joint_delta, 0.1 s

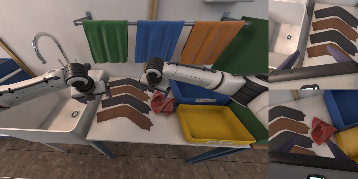R joints 80 25 -84 98 60 -97 98, 531 -121 941, 33 -17 -93, -47 -88 0, 128. L joints 73 47 -74 120 59 -96 83, 479 208 951, 36 10 -93, 27 -96 0, 128. Torso joints 388. Base. Head 0 45. Camera 151 0 1360, 71 0 -71, 0 -100 0

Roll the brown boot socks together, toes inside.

L501497499499500495503500 B500500500 E501500
